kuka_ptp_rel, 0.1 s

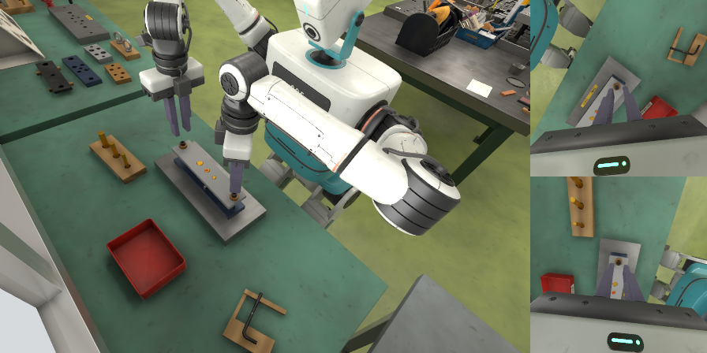R joints 145 27 -128 104 -44 77 140, 405 -138 156, 0 0 -100, -100 -8 0, 21. L joints 115 28 -88 104 -66 98 -143, 389 85 157, 1 1 -100, 65 76 2, 22. Torso joints 222. Base. Camera 631 392 647, -48 -44 -76, -77 63 12

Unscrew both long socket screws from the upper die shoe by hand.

L: PTP_REL {A1 0.13, A2 -0.20, A3 -0.05, A4 -0.25, A5 0.27, A6 0.23, A7 -0.79}
